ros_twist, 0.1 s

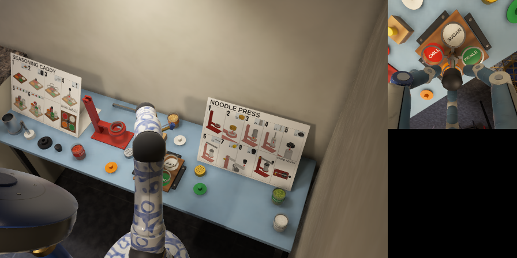R 530 93 909, 1 0 -100, -100 -7 -1, 42, tips 0 -29 146, 25 14 147, -25 14 147. Base. Camera -314 -253 2195, 60 13 -79, 14 -99 -5

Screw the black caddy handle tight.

twist: {linear: {x: 0.004, y: -0.003, z: -0.002}, angular: {x: -0.01, y: -0.01, z: 0.04}}
gripper: {position: 0.042}
thumb: {thumb_x: 0.000, thumb_y: 0.000, thumb_z: 0.000}
index: {index_x: 0.000, index_y: 0.000, index_z: 0.000}
middle: {middle_x: 0.000, middle_y: 0.000, middle_z: 0.000}
cmd_vel: {linear: {x: 0.000, y: 0.000}, angular: {z: 0.00}}
